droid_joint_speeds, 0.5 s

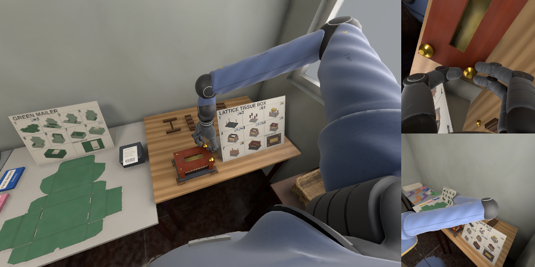R joints 100 45 -116 126 -71 -5 143, 586 -217 928, -1 0 -100, 90 43 0, 24, tips 0 -24 158, 15 23 160, -15 22 161. Torso joints 772. Base. Head -19 48. Camera 131 -32 1586, 63 -22 -75, -33 -94 0

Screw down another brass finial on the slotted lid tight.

[0.09, -0.03, -0.10, 0.00, 0.07, 0.02, -1.77, 0.84, 0.000, 0.000, 0.000, 0.000, 0.000, 0.000, 0.000, 0.000, 0.000, -0.006, 0.000, 0.000, 0.000, 0.00, 0.00]
